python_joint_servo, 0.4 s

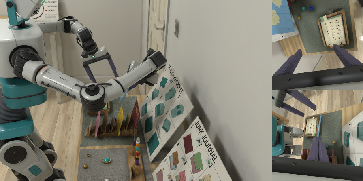R joints 70 55 -53 75 -63 103 -32, 471 -267 193, -19 64 -74, 79 -35 -51, 1. L joints 86 10 -83 106 -113 91 -24, 439 -60 144, 35 -14 -93, -81 44 -38, 110. Torso joints 340. Base. Camera -60 -1413 865, 39 79 -48, 90 -43 2
right.servo_j([1.219, 0.957, -0.931, 1.310, -1.105, 1.799, -0.553])
right.gripper.move(0.001)
left.servo_j([1.506, 0.172, -1.447, 1.847, -1.972, 1.581, -0.418])
left.gripper.move(0.110)
torso.move(0.340)
base.move(0.000, 0.000, 0.000)

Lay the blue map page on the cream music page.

right.servo_j([1.108, 0.853, -0.923, 1.293, -0.983, 1.683, -0.383])
right.gripper.move(0.000)
left.servo_j([1.536, 0.203, -1.489, 1.964, -2.200, 1.491, -0.400])
